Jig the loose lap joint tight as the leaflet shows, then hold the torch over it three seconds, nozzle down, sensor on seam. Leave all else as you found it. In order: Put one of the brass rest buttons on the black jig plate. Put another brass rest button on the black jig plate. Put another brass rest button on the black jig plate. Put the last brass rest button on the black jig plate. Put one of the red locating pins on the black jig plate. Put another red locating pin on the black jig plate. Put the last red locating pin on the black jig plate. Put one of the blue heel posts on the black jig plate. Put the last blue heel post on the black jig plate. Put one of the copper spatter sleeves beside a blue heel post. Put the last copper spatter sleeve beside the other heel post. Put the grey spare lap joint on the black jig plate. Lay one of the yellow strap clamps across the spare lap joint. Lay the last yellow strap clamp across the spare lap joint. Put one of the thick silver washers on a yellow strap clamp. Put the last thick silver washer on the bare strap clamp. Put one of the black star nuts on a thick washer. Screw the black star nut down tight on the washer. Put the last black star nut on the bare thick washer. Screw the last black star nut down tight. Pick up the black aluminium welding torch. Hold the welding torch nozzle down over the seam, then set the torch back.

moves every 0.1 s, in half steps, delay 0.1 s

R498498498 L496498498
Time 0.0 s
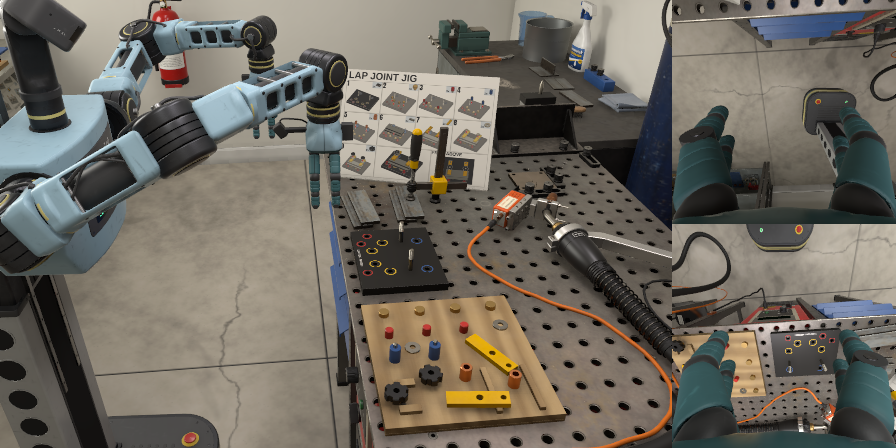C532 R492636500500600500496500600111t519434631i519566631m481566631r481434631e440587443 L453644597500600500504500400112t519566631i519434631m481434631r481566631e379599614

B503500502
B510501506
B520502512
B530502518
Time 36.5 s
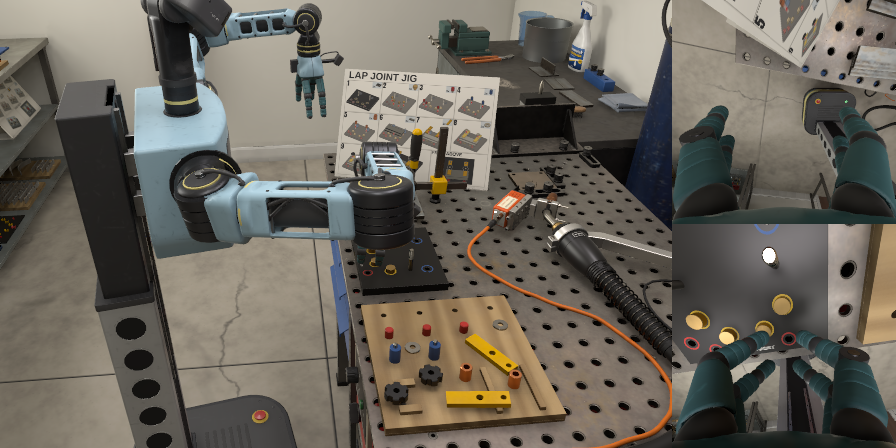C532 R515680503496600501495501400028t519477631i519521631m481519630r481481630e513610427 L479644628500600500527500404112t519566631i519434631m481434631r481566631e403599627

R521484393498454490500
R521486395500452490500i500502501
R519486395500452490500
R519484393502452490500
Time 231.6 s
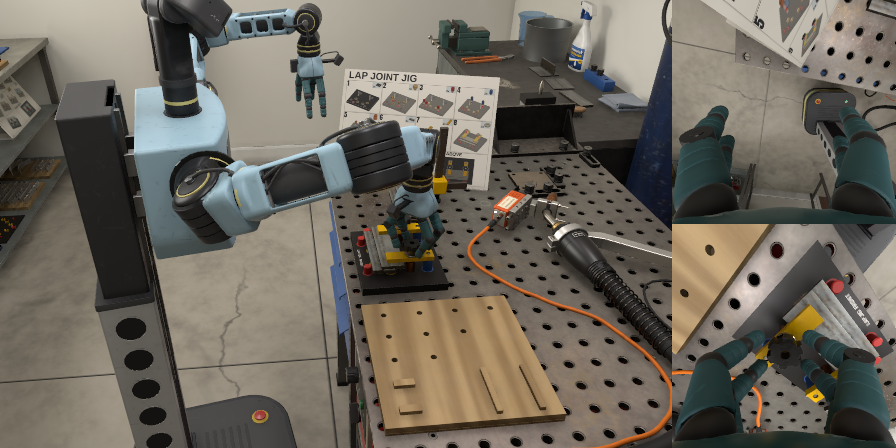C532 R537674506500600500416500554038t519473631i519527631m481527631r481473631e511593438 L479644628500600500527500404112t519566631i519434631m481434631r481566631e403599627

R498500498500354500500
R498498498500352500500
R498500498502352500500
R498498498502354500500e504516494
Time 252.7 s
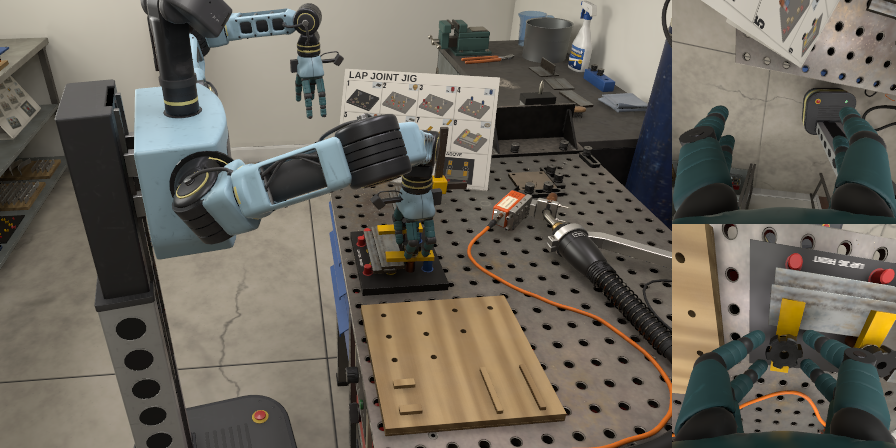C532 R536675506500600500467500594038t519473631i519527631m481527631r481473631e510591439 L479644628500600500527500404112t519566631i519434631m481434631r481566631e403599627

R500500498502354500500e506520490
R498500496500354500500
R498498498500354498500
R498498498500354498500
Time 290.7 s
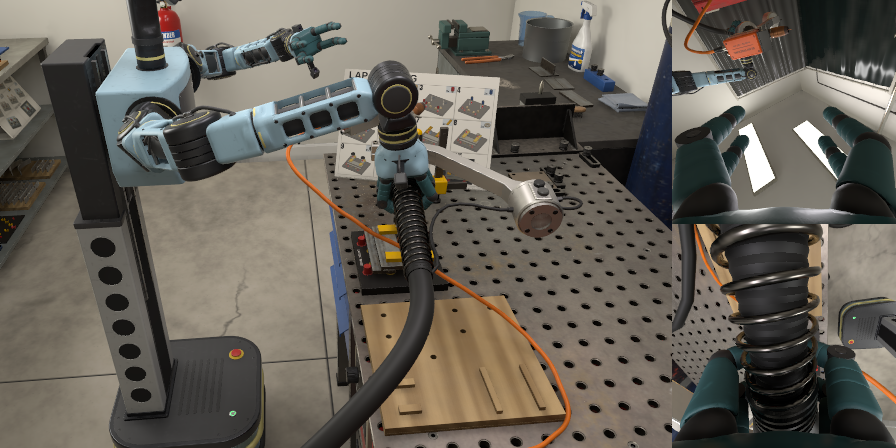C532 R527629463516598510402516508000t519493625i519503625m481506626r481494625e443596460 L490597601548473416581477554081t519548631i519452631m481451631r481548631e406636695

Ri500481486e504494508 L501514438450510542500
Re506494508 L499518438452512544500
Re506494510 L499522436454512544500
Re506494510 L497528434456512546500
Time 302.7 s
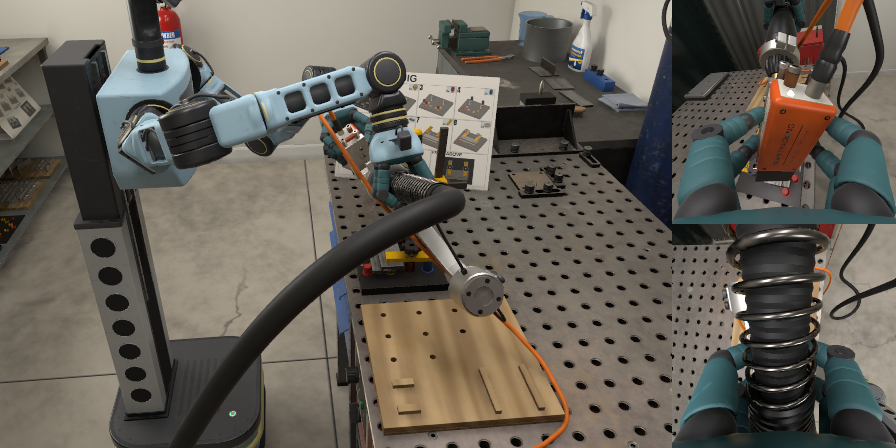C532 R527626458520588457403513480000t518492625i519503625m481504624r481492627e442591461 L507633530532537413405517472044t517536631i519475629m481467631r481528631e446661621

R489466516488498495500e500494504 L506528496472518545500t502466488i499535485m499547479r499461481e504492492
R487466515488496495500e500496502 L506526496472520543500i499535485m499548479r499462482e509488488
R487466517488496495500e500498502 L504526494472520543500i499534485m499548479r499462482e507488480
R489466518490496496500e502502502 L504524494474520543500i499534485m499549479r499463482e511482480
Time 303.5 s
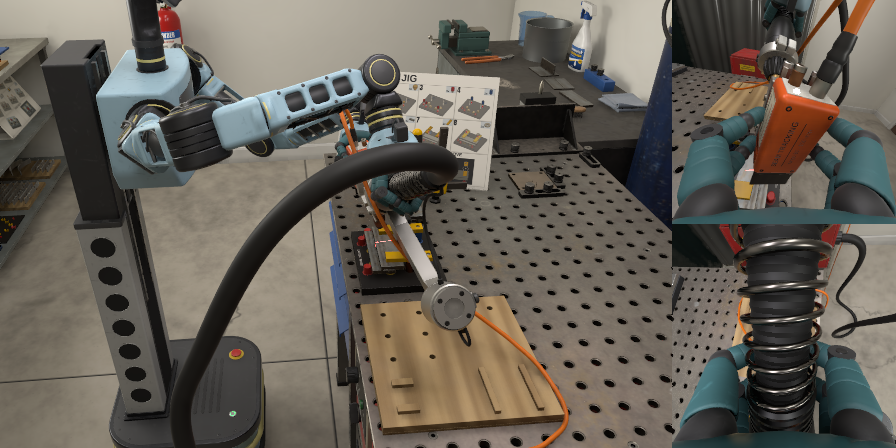C532 R526625457523579444403511476000t518492625i519504625m481504624r481492627e442592461 L512642529508521403402484489045t516537631i519475629m481463630r481526630e446661621

R489466522 Li498535485m498551479r498465483
Li498535485m498551479r498465483
R489468522502498498500 Li498534485m498551479r498465483
Li498534485m498551479r498465483
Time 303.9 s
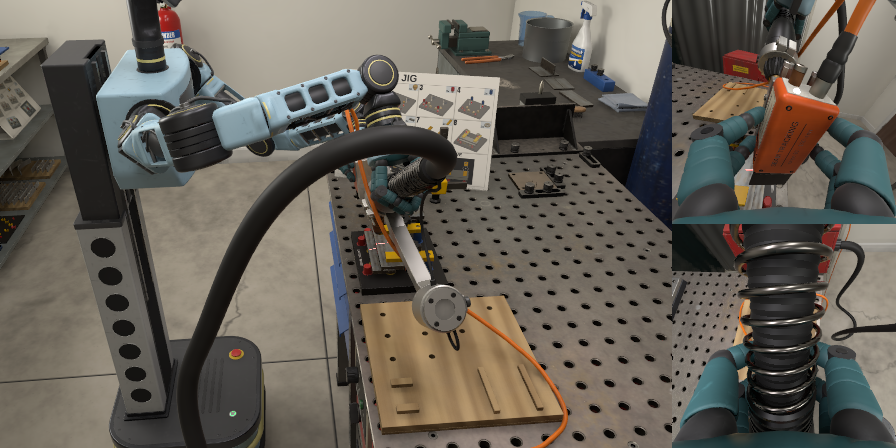C532 R526624456524578442404511476000t518492625i519504625m481504624r481492627e442592461 L513644529504517401403479493046t516537631i519475629m481463630r481526630e446661620

Li498534486m498551479r498465484
Li498534486m498551479r498465484
Li497534486m498551479r497465484
Li497534486m498551479r497465484
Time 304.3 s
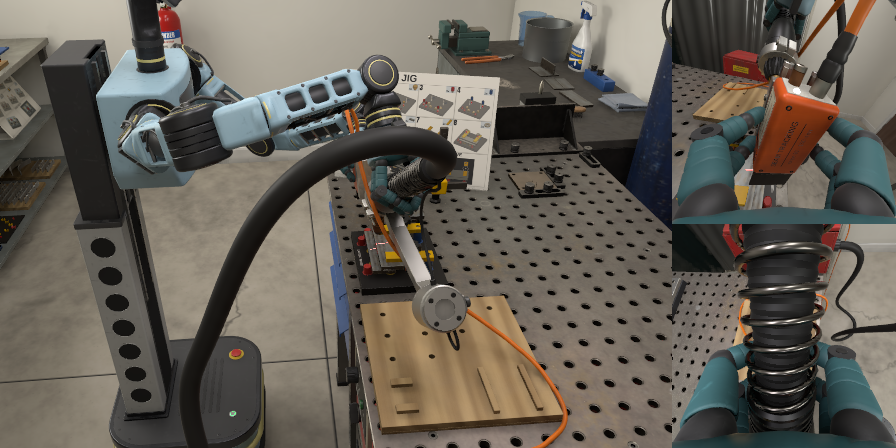C532 R526625456523578442404511476000t518492625i519504625m481504624r481492627e442592461 L513644529504517401403479493046t516537631i519475629m481463630r481526630e446661620

Li497534486m497551479r497465484
Li497534486m497551479r497465484
Li497534486m497551479r497465484
Li497534486m497551479r497465484
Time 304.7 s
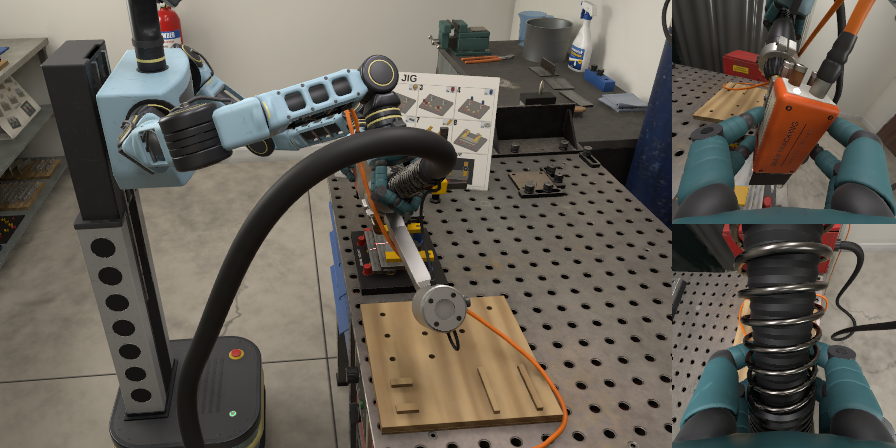C532 R526625456523578442404511476000t518492625i519504625m481504624r481492627e442592461 L513644529504517402403479493046t516537631i519475629m481463630r481526630e446661620

Li497534486m497551479r497465484
Li497534486m497551479r497465484
Li497534486m497551479r497465484
R491468522 L488496495493510522500i497534486m497551479r497465484
R493468522500496498500 L490498496493510524500i496534486m497551479r496465484
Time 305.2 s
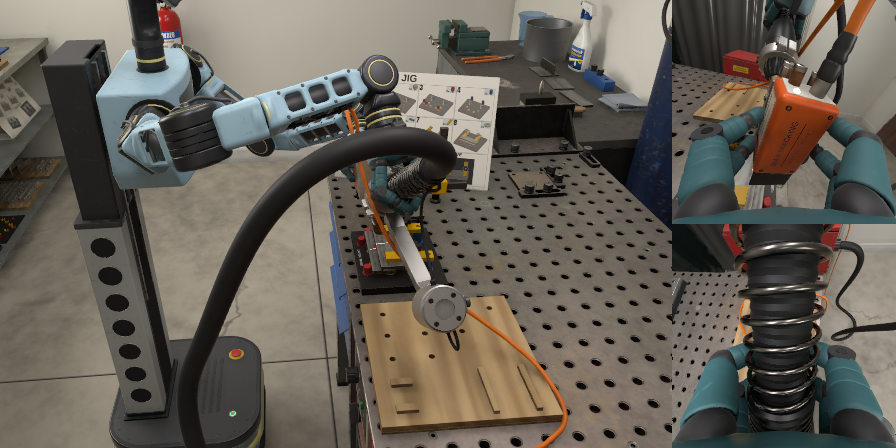C532 R526625456523578442404511476000t518492625i519504625m481504624r481492627e442592461 L513644529504517401403479493046t516537631i519475629m481463630r481526630e446661620

R495468524 L492500496491512528500i496534486m497551479r496465483
R497468524500494498500 L492502496491512530500i496534486m497551479r496465483
R497468524500494498500 L492502496489514530500i496534486m496551479r496465483
R495468524 L492498496491512528500i496534486m496551479r496465483
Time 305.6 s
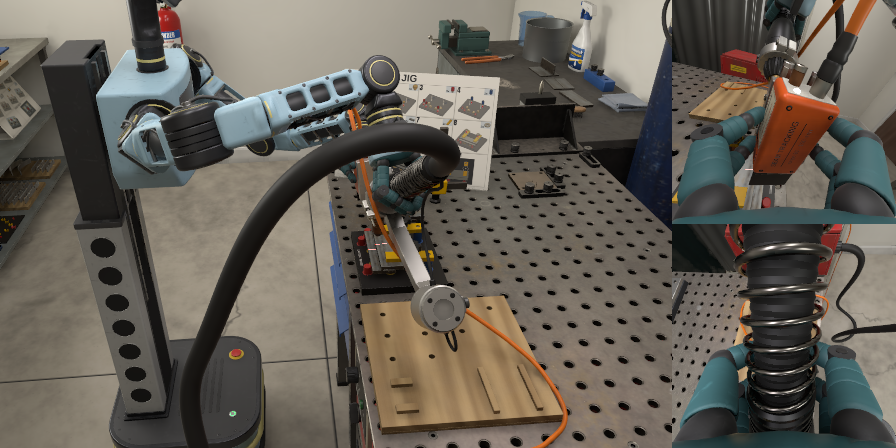C532 R527625457524577441404511475000t518492625i519504625m481504624r481492627e442592461 L514645528502515401403475495046t516537631i519475629m481463630r481526630e447660619

Li496534486m496551479r496465483
Li496534486m496551479r496465483
Li496534486m496551479r496465484
Lt503464487i496534486m496551479r496465484
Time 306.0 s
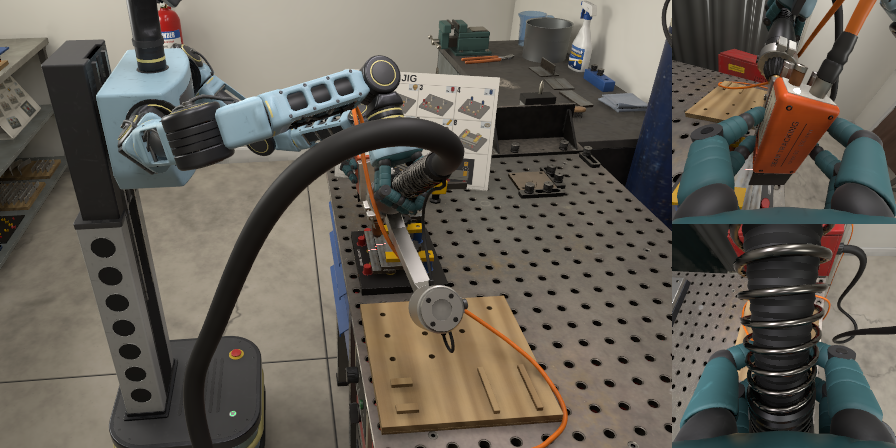C532 R528624457525577441404511474000t518492625i519504625m481504624r481492627e442592461 L514646529500514401404473496046t516537631i519475629m481463630r481526630e447659618

L486494495i496534486m496551479r496465483
Li495534486m496551479r495465483
Li495534487m496551479r495465484
Li495534487m496551479r495465484
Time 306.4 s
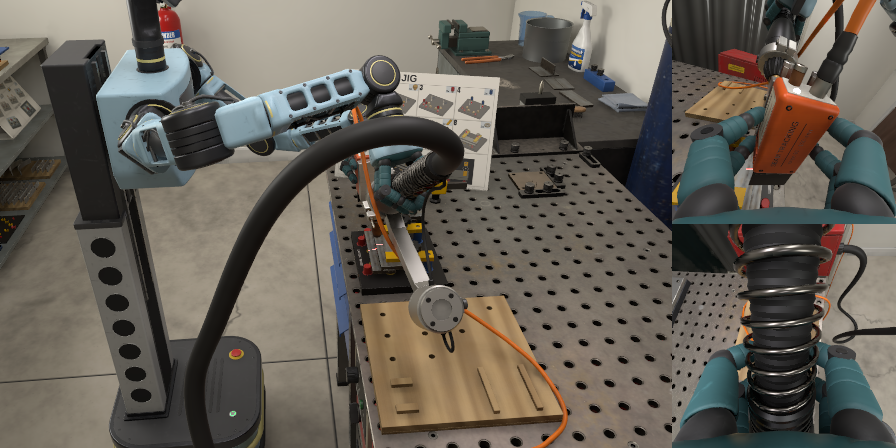C532 R528624457525577441404511474000t518492625i519504625m481504624r481492627e442592461 L514646528500514401404473496046t517537631i519475629m481463630r481526630e447659618

Li495534487m496551479r495465484
Li495534486m495551479r495465484
Li495534486m495551479r495465484
Li495534486m495551479r495465484
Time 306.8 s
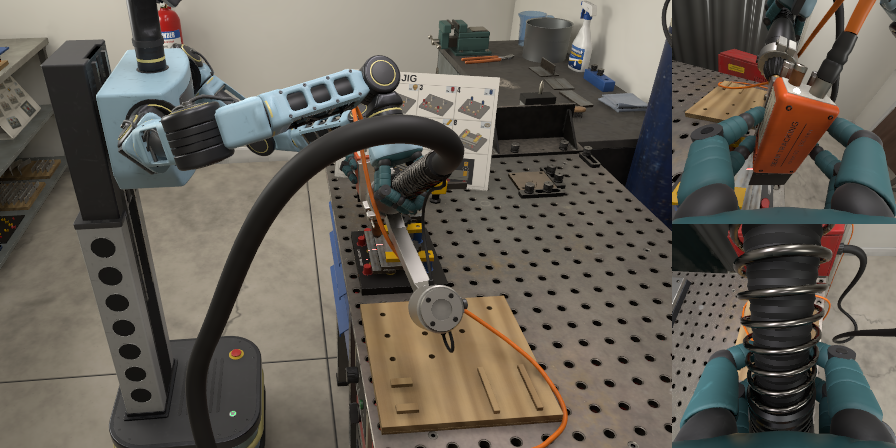C532 R528624457525577441404511474000t518492625i519504625m481504624r481492627e442592461 L514646529500514401404473496046t517537631i519475629m481463630r481526630e447659618

Li495534487m495551479r495465484
Li495534487m495551479r495465484
Li495534487m495551479r495465484
Li494534487m495551479r495465484
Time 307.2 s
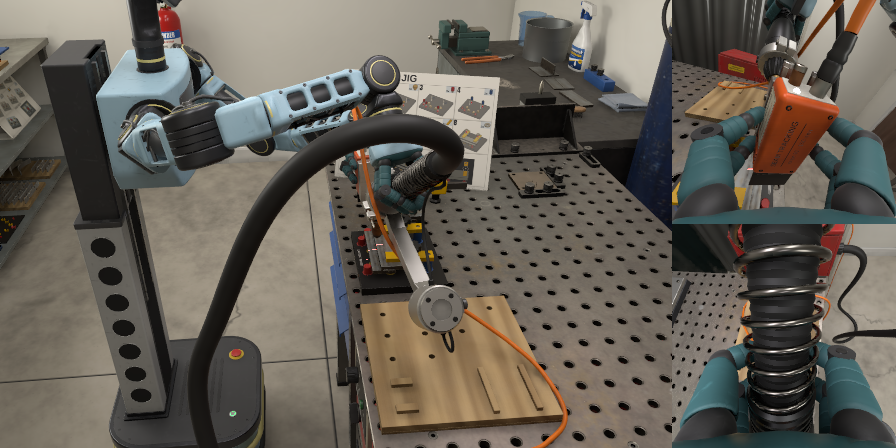C532 R528624457525577441404511474000t518492625i519504625m481504624r481492627e442592461 L514646528500514401404473496046t517537631i519475629m481463630r481526630e447659618

Li494534487m495551479r495465484
Li494534487m495551479r494465484
Li494534487m495551479r494465484
Li494534487m495551479r494465484
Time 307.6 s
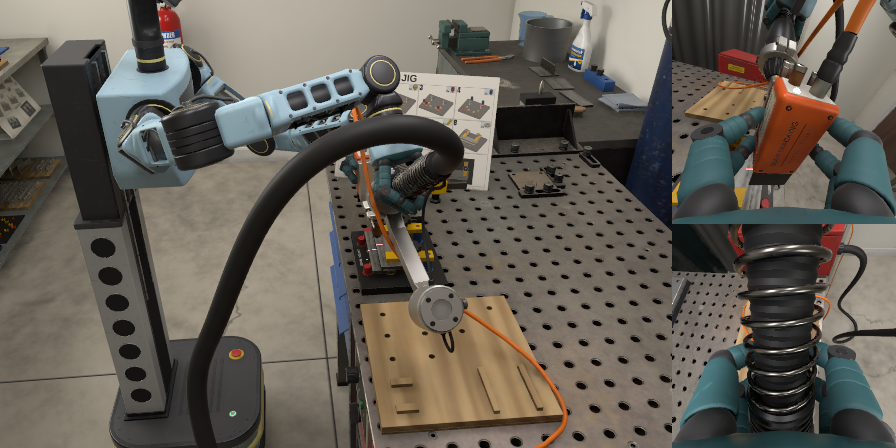C532 R528624457525577441404511474000t518492625i519504625m481504624r481492627e442592461 L514646528500514401404473496046t517537631i519475629m481463630r481526630e447659618

Li494534487m495551479r494465484
Li494534487m495551479r494465484
Li494534487m494551479r494465484
Li494534487m494551479r494465484
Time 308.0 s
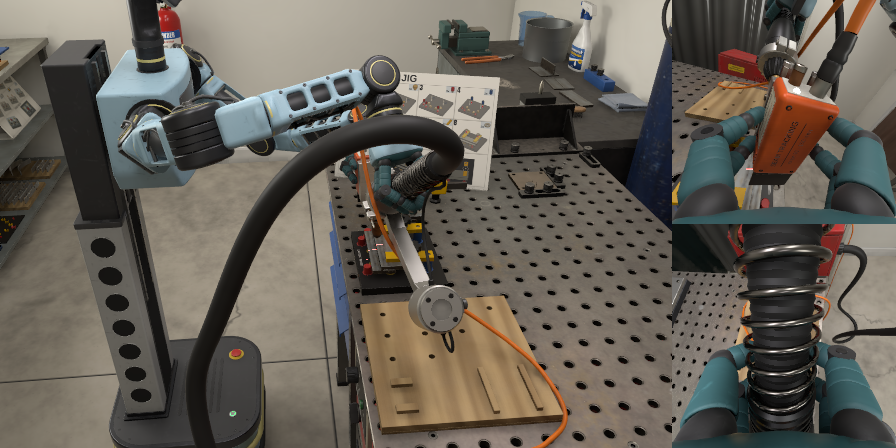C532 R528624457525577441404511474000t518492625i519504625m481504624r481492627e442592461 L514646528500514401404473496046t517537631i519475629m481463630r481526630e447659618

Li494534487m494551479r494465484
Li494534487m494551479r494465484
Li494534487m494551479r494465484
Li493534487m494551479r494465484
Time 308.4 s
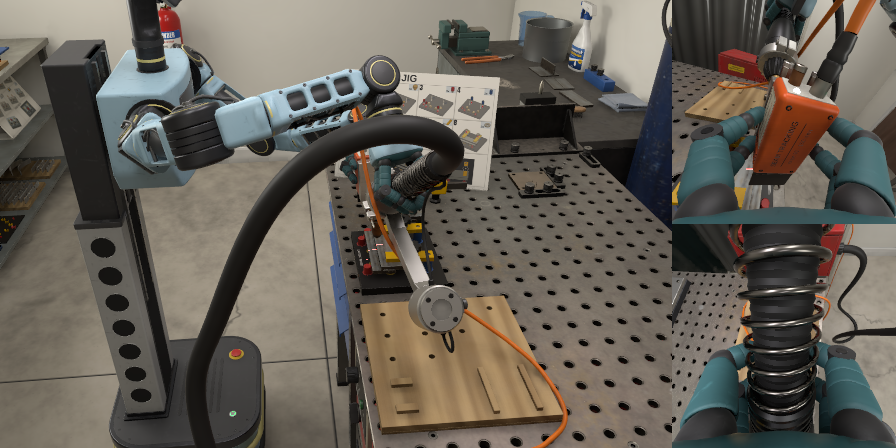C532 R528624457525577441404511474000t518492625i519504625m481504624r481492627e442592461 L514646528500514401404473496046t517537631i519475629m481463630r481526630e447659618

Li493534487m494551479r494465484
Li493534487m494551479r493465484
Li493534487m494551479r493465484
Li493533487m494551479r493465484
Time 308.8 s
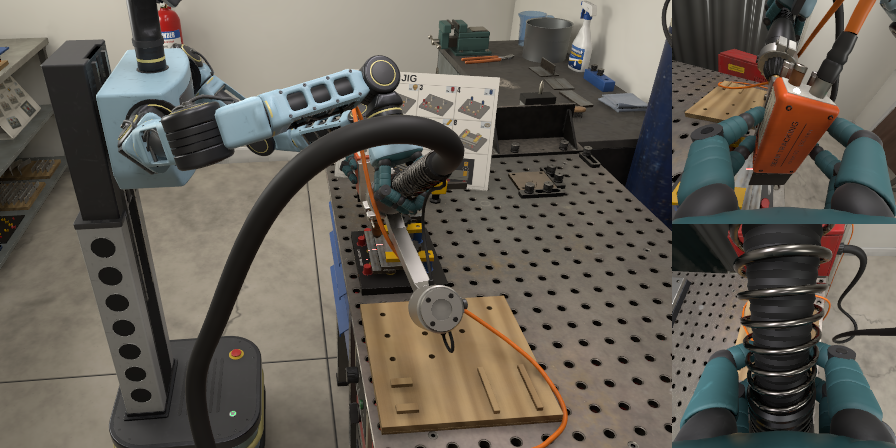C532 R528624457525577441404511474000t518492625i519504625m481504624r481492627e442592461 L514646528500514401404473496046t517537631i519475629m481463630r481526630e447659618

Li493533487m494551479r493465484
Li493533487m494551479r493465484
Li493533487m494551479r493465484
Li493533487m494551479r493465484
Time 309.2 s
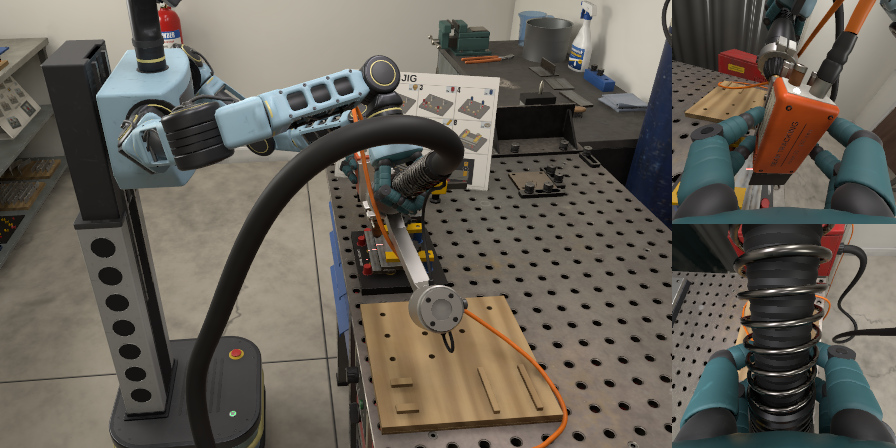C532 R528624457525577441404511474000t518492625i519504625m481504624r481492627e442592461 L514646528500514401404473496046t517537631i519475629m481463630r481526630e447659618

Li493533487m493551479r493465484
Li493533488m493551479r493465484
Li493533488m493551479r493465484
Li493533488m493551479r493465484
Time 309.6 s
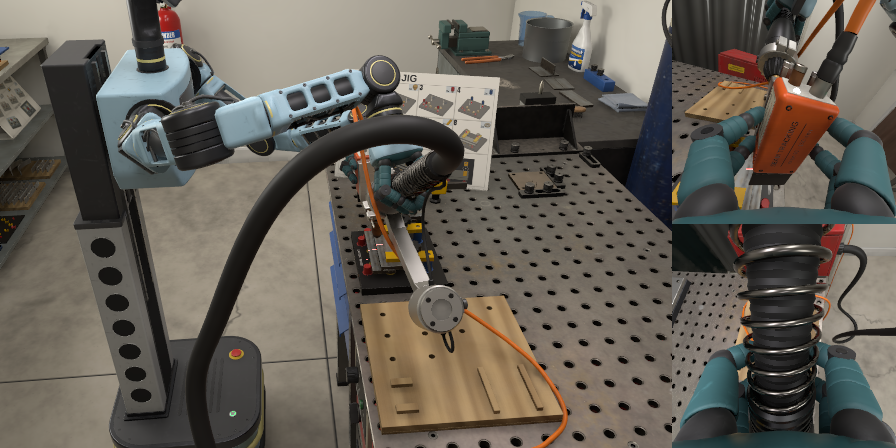C532 R528624457525577441404511474000t518492625i519504625m481504624r481492627e442592461 L514646528500514401404473496046t517537631i519474629m481463630r481526630e447659618

Li493533488m493551479r493465484
Li493533487m493551479r493465483
R489470524504498498500 L484488497499506516500i493533487m493551479r493465483e514478493
R489470524506498498500 L482482499504502508500i492533488m493551479r493465484
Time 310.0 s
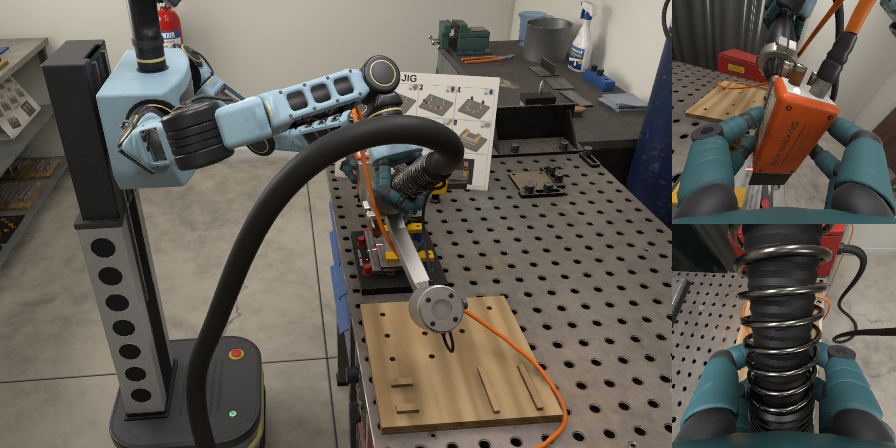C532 R528624457525577441404511474000t518492625i519504625m481504624r481492627e442592461 L514646528500514401404473496046t517537631i519474630m481462630r481526630e447659618

R489472524510500500500 L480476501508498500500i492533488m493551479r493465484
R487472523512502501500 L480474501510498496500i492533487m493551479r493465483
R487474523514502501500 L480474501510496494500i492534487m493551479r493465483
R487474523514504503500 L480472501512494493500t502466489i500539481r500462480
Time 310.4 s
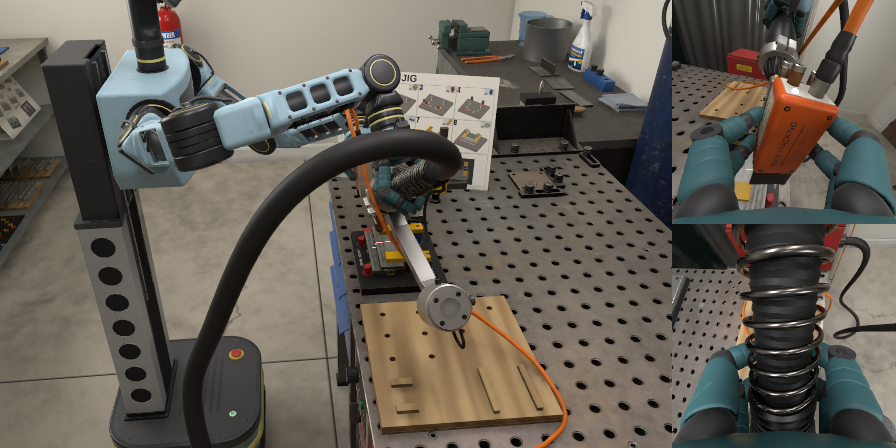C532 R528625457525579444404513475000t518493625i519504626m481505625r481493626e442592461 L513643530507520402402482489046t517536631i519474630m481463630r481526630e447660622

R487474523516504503500i500479485m500480486 L480472499515492489500
R487474523516504505500r500518488 L480472499515492487500
R487474525516504505500m500479485 L482474499517492483500
R487474525516506505500 L482472497517490481500
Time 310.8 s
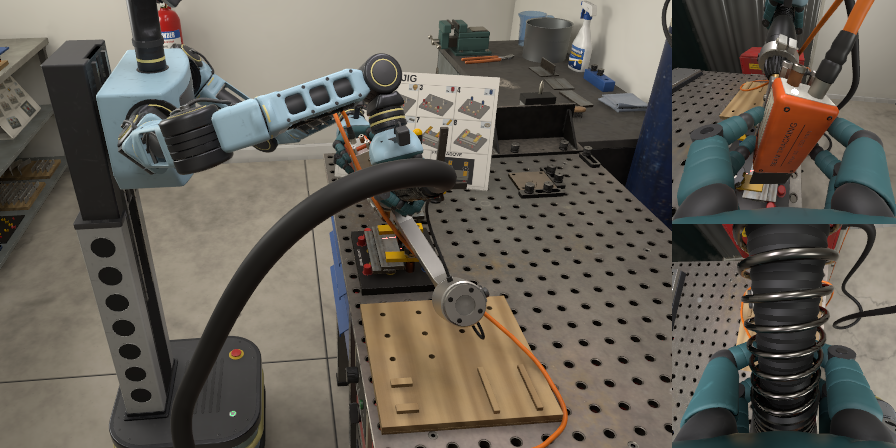C532 R528626458524584451403515478000t518494624i519505626m481506626r481494625e442593460 L511640531518528406402499481046t517536631i519474629m481463630r481526630e448660626

R487474525516506505500 L482474497519490479500
R485474525518506507500r500517489 L482474497519490477500
R485474525518508507500 L484474495519490475500
R485474525518508507500e511492515 L486476495519490473500
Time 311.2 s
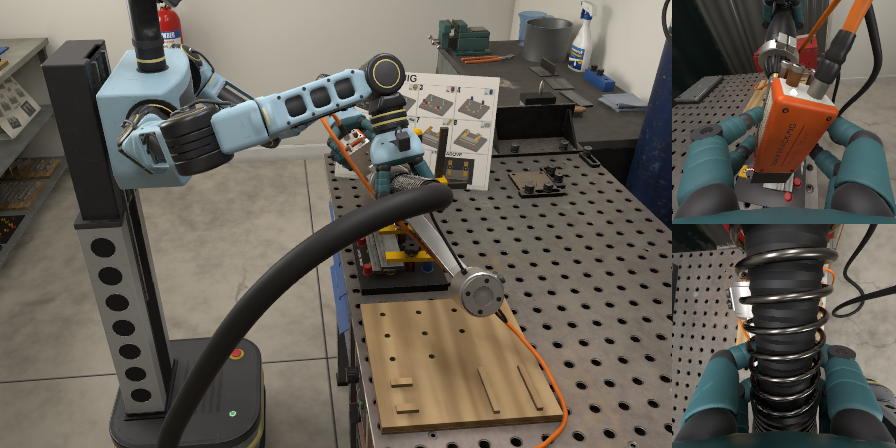C532 R527627458522588459403516483000t518494624i519504626m481506626r481494625e442594460 L510636531530534411405519475045t517536631i519474629m481463630r481526630e449659629

R485474525518506507500e509492514 L486476495521490471500
R487472525518506505500e511492515 L488478495521490469500
R487472525518506505500e509494512 L488478495521490469500
R487472525518506505500e509494512 L490478496522490467500
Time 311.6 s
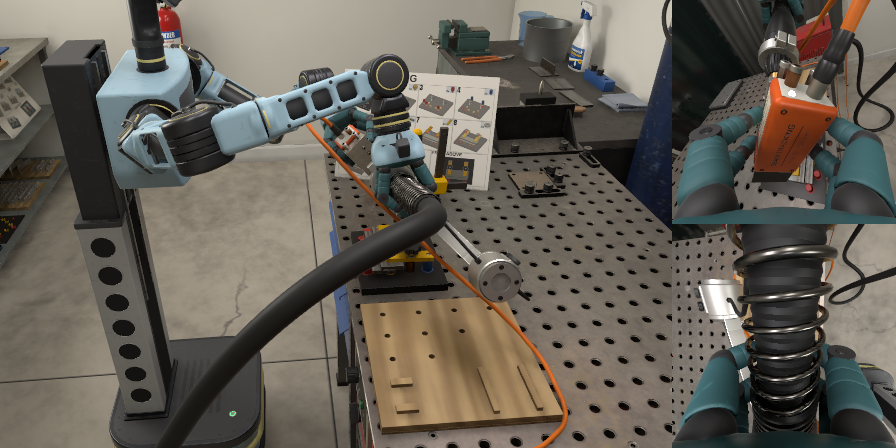C532 R527628459519592467402516488000t518493624i519504626m481506626r481494625e442594460 L509633532544537418413542473045t518535630i519474629m481463630r481526630e450657631

R485474523516504505500e509494512 L490480496522490465500
R485474523516504505500e509496512 L492482496522490465500
R485472523516504505500e509496512 L492482496522490463500
R487472523516506505500e509494512 L494484496522490463500
